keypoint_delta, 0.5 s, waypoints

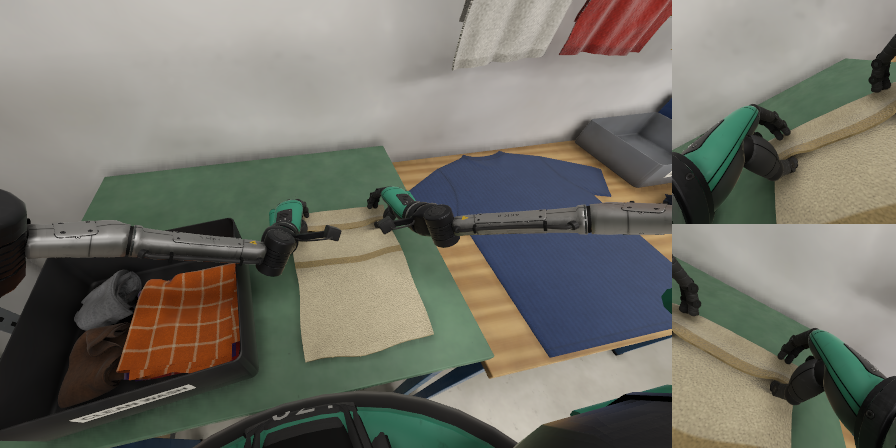R 107 520 465, -31 90 30, -19 -36 91, 37, tips 15 21 124, 23 72 125, 6 73 125, -10 40 66, -21 39 58. L -76 520 429, 16 90 40, 19 37 -91, 37, tips 15 -21 124, 24 -72 126, 6 -73 125, -10 -41 63, -21 -39 59. Base. Head -11 49. Camera 1409, 0 77 64, 100 -1 0

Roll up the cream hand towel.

R499495503506501472507519468t500501500i500500500m500500500r500500499l501500501 L500494503505500472506517468t500499500i500500500m499499500r500501502l501500499 B500500500
